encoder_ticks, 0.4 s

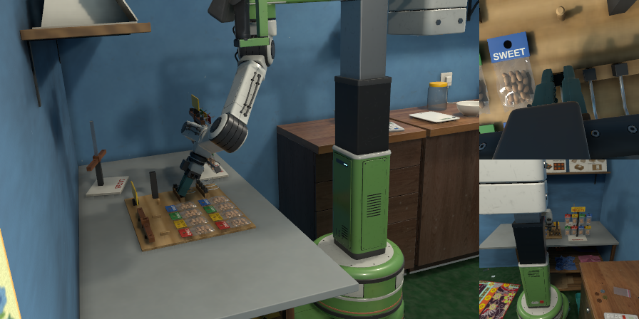R joints -57 58 130 129 -9 -85 -91, 621 -87 848, 52 1 -86, 2 -100 0, 13. Torso joints 548. Base. Camera 899 1550 1459, -29 -91 -29, -95 31 -6
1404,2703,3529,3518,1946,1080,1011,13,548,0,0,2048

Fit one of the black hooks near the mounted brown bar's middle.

1440,2732,3415,3533,1836,1047,1059,8,548,0,0,2048
